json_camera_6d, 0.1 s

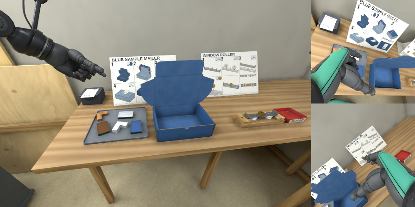R 381 -125 272, -68 5 73, 66 -38 65, 96, tips 15 -12 123, 21 106 124, 4 106 125, -13 107 122, -28 104 102. L -181 -104 402, 85 41 34, 33 9 -94, 68, tips 15 10 124, 16 -103 125, 6 -44 75, -10 -40 66, -21 -39 60. Base. Head 5 24. Camera 423, -1 -84 -54
{"right": {"position": [0.381, -0.125, 0.272], "rotation": [-0.307, -0.923, -0.231, 0.661, -0.381, 0.646], "gripper": 0.096, "thumb": [0.015, -0.012, 0.123], "index": [0.021, 0.106, 0.124], "middle": [0.004, 0.106, 0.125], "ring": [-0.013, 0.107, 0.122], "little": [-0.028, 0.104, 0.102]}, "left": {"position": [-0.181, -0.104, 0.402], "rotation": [0.414, -0.909, 0.056, 0.331, 0.093, -0.939], "gripper": 0.068, "thumb": [0.015, 0.010, 0.124], "index": [0.016, -0.103, 0.125], "middle": [0.006, -0.044, 0.075], "ring": [-0.010, -0.040, 0.066], "little": [-0.021, -0.039, 0.060]}, "base": [0.000, 0.000, 0.000], "head": [0.088, 0.419]}

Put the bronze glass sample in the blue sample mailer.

{"right": {"position": [0.381, -0.128, 0.278], "rotation": [-0.353, -0.902, -0.249, 0.647, -0.427, 0.632], "gripper": 0.096, "thumb": [0.015, -0.012, 0.123], "index": [0.021, 0.106, 0.124], "middle": [0.004, 0.106, 0.125], "ring": [-0.013, 0.107, 0.122], "little": [-0.028, 0.104, 0.102]}, "left": {"position": [-0.189, -0.098, 0.407], "rotation": [0.480, -0.877, 0.021, 0.314, 0.150, -0.938], "gripper": 0.063, "thumb": [0.015, 0.005, 0.125], "index": [0.016, -0.099, 0.125], "middle": [0.006, -0.043, 0.075], "ring": [-0.010, -0.040, 0.066], "little": [-0.021, -0.039, 0.059]}, "base": [0.000, 0.000, 0.000], "head": [0.085, 0.420]}
